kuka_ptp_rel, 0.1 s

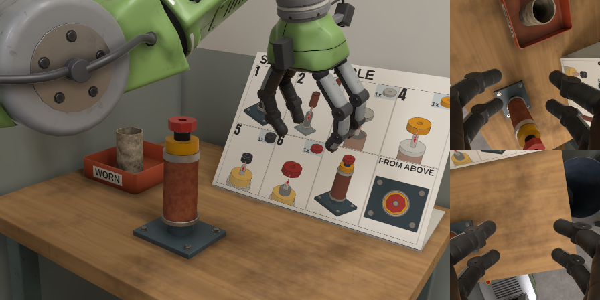R joints 19 -17 92 45 134 129 -137, 539 -356 1093, 29 -10 -95, -31 -95 0, 60, tips 19 -38 147, 18 38 146, -18 38 146, -18 -38 146. L joints -19 20 43 67 60 -149 -128, 609 19 1107, 29 -10 -95, 85 -44 30, 50, tips 19 33 147, 18 -33 147, -18 -33 147, -18 33 147. Torso joints 790. Camera -69 -513 1268, 86 40 -32, 43 -90 5

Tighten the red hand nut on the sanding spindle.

END
